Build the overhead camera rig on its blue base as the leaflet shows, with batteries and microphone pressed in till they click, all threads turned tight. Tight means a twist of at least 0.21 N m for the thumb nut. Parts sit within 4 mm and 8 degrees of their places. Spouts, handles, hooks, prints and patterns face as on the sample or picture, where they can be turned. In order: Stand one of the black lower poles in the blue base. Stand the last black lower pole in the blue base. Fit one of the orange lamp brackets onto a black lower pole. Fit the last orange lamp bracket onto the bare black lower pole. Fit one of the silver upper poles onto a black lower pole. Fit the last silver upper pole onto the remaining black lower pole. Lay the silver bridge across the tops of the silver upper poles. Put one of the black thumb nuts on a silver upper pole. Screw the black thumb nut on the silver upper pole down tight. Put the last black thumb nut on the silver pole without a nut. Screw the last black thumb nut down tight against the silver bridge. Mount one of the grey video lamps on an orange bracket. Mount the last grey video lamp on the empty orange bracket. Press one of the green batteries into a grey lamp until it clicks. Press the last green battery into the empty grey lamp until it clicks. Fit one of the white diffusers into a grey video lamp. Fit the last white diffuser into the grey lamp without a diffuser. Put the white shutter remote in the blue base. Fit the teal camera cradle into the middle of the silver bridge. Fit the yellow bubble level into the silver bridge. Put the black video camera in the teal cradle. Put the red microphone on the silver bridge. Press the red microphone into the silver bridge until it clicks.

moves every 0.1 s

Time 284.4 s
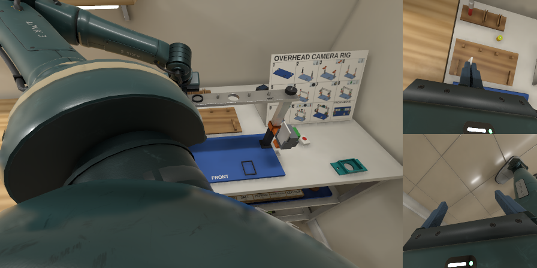C549 R564730167500600500406500535110e568601152 L482598380495587549600501509003e419519332 E560549

L500500500
hold
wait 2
B500500502
B500500508
B500500516
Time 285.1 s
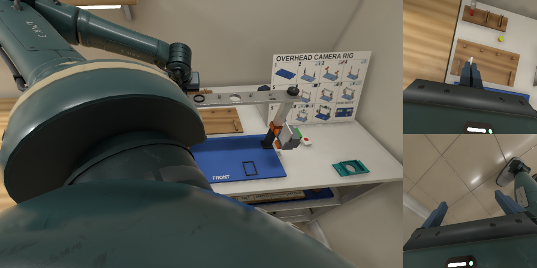C549 R564730167500600500406500535110e568601152 L482598380495587549600501509003e419519333 E560549

B499499525
B499499534
B499499542
B499499549
B499499555
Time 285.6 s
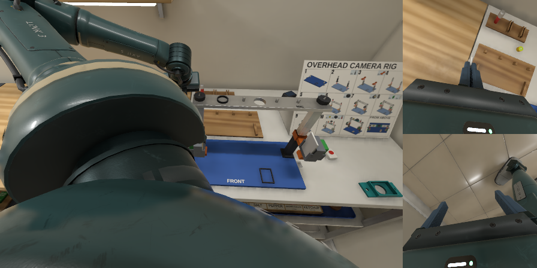C549 R564730167500600500406500535110e567601151 L482598380495587549600501509003e421519334 E560549

B499499561
B499499567
B499498571
B499498575
B498498578
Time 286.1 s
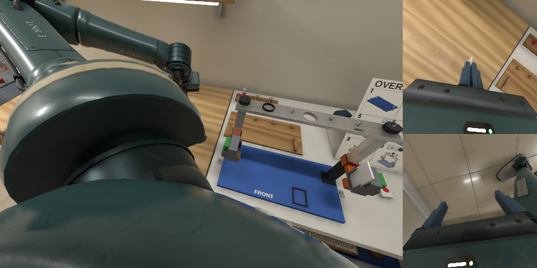C549 R564730167500600500406500535110e566601150 L482598380495587549600501509003e422519334 E560549

B498499580
B499499581
B499498581
B499498580
B498498578
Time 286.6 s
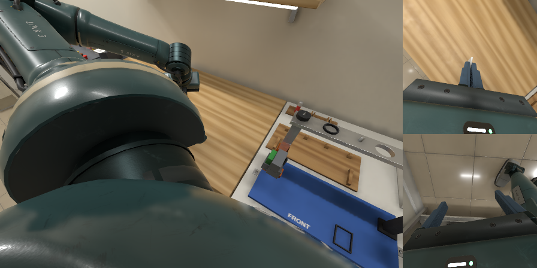C549 R564730167500600500406500535110e566601150 L482598380495587549600501508003e422519334 E560549

B498499576
B499499572
B499499567
B499498562
B499499556
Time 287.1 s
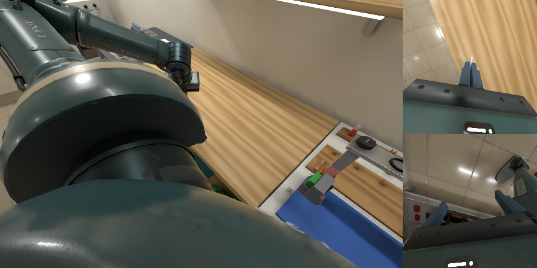C549 R564730167500600500406500535110e567601151 L482598380495587549600501508003e421519334 E560549

B499499550
B499499543
B499499535
B500500526
B500500518
